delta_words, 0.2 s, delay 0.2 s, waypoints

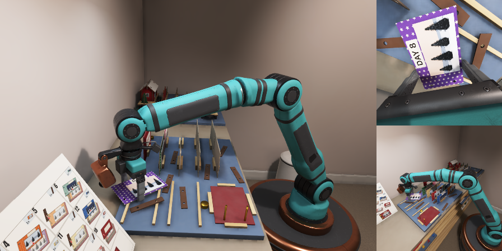R -160 498 642, 0 100 0, 64 0 -77, 104. Base. Camera 532, 2 38 92, 100 -5 0

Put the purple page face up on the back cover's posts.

R right 6 up 20 near 4 tipaway 0 close 6 B500500500
